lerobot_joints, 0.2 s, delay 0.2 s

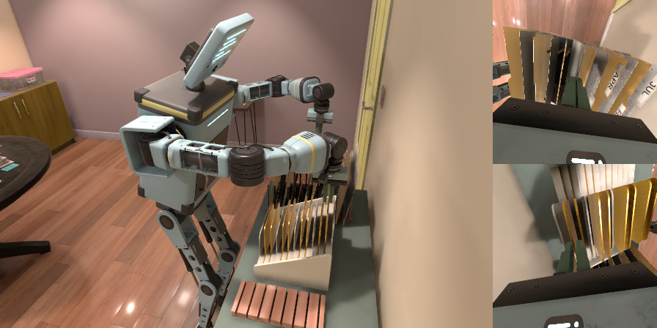R joints 106 13 -97 70 -85 84 -40, 551 -58 1020, 1 1 -100, -99 -10 -1, 8. L joints 94 66 -75 104 90 -100 -46, 434 380 1052, -5 0 -100, 99 10 -5, 1. Torso joints 495. Base. Camera 647 -995 1686, -34 80 -49, 93 36 -5
{"right_j1.pos": 106.1, "right_j2.pos": 13.0, "right_j3.pos": -97.2, "right_j4.pos": 69.7, "right_j5.pos": -85.0, "right_j6.pos": 84.4, "right_j7.pos": -39.6, "right_grip.pos": 7, "left_j1.pos": 93.9, "left_j2.pos": 65.5, "left_j3.pos": -74.5, "left_j4.pos": 104.4, "left_j5.pos": 89.8, "left_j6.pos": -100.3, "left_j7.pos": -45.8, "left_grip.pos": 1, "t1.pos": 495.3, "forward.pos": 0.0, "left.pos": 0.0, "turn_left.pos": 0.0}

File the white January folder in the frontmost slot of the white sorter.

{"right_j1.pos": 109.2, "right_j2.pos": 27.7, "right_j3.pos": -96.7, "right_j4.pos": 85.3, "right_j5.pos": -84.1, "right_j6.pos": 86.5, "right_j7.pos": -38.8, "right_grip.pos": 46, "left_j1.pos": 107.6, "left_j2.pos": 63.3, "left_j3.pos": -75.1, "left_j4.pos": 100.5, "left_j5.pos": 97.2, "left_j6.pos": -111.1, "left_j7.pos": -44.9, "left_grip.pos": 0, "t1.pos": 495.4, "forward.pos": -0.1, "left.pos": 0.0, "turn_left.pos": 0.0}
